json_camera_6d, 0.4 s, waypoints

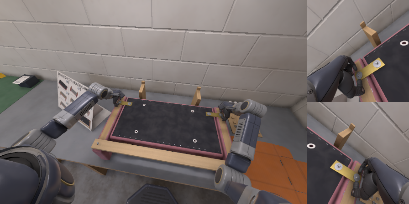R 420 82 710, 0 66 75, 17 -74 65, 17, tips 17 24 107, 17 68 108, 7 44 68, -10 42 60, -21 40 55. L -233 2 785, 0 66 75, -16 74 -65, 18, tips 17 -24 107, 17 -69 108, 7 -44 71, -10 -41 62, -22 -39 57. Base. Camera 740, 0 -67 -75
{"right": {"position": [0.420, 0.082, 0.710], "rotation": [-0.985, -0.126, 0.117, 0.172, -0.737, 0.653], "gripper": 0.017, "thumb": [0.017, 0.024, 0.107], "index": [0.017, 0.068, 0.108], "middle": [0.007, 0.044, 0.068], "ring": [-0.010, 0.042, 0.060], "little": [-0.021, 0.040, 0.055]}, "left": {"position": [-0.233, 0.002, 0.785], "rotation": [0.986, 0.123, -0.109, -0.165, 0.739, -0.653], "gripper": 0.018, "thumb": [0.017, -0.024, 0.107], "index": [0.017, -0.069, 0.108], "middle": [0.007, -0.044, 0.071], "ring": [-0.010, -0.041, 0.062], "little": [-0.022, -0.039, 0.057]}, "base": [0.000, 0.000, 0.000]}

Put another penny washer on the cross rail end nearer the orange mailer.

{"right": {"position": [0.422, 0.073, 0.699], "rotation": [-0.986, -0.123, 0.114, 0.168, -0.738, 0.654], "gripper": 0.018, "thumb": [0.017, 0.023, 0.107], "index": [0.017, 0.071, 0.108], "middle": [0.007, 0.044, 0.074], "ring": [-0.010, 0.042, 0.063], "little": [-0.021, 0.039, 0.059]}, "left": {"position": [-0.233, -0.006, 0.775], "rotation": [0.986, 0.123, -0.109, -0.165, 0.739, -0.653], "gripper": 0.019, "thumb": [0.017, -0.023, 0.106], "index": [0.017, -0.070, 0.108], "middle": [0.007, -0.044, 0.074], "ring": [-0.010, -0.041, 0.065], "little": [-0.021, -0.039, 0.060]}, "base": [0.000, 0.000, 0.000]}
